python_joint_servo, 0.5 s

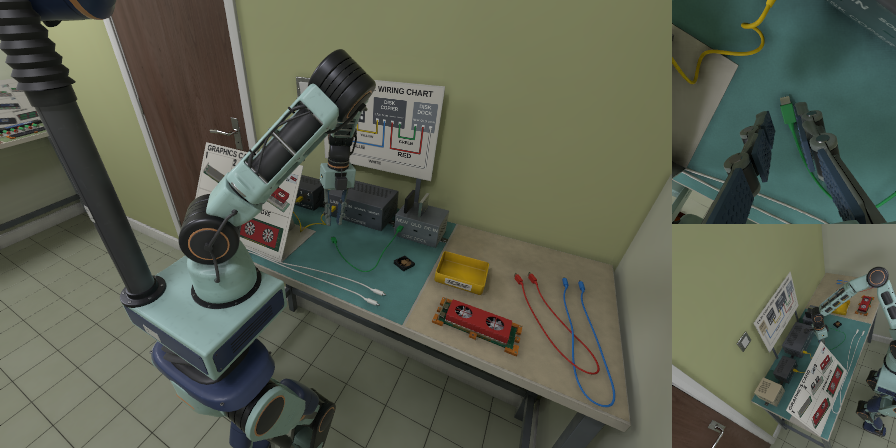R joints 47 45 60 110 -42 55 -14, 472 2 933, -6 7 -100, 73 -67 -9, 24. Torso joints 382. Base. Camera -301 -499 1527, 70 45 -56, 53 -85 -2
arm.servo_j([0.823, 0.794, 1.041, 1.924, -0.739, 0.958, -0.251])
arm.gripper.move(0.024)
torso.move(0.382)
base.move(0.000, 0.000, 0.000)

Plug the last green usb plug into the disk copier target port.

arm.servo_j([0.919, 0.868, 1.007, 2.004, -0.765, 0.806, -0.308])
arm.gripper.move(0.023)
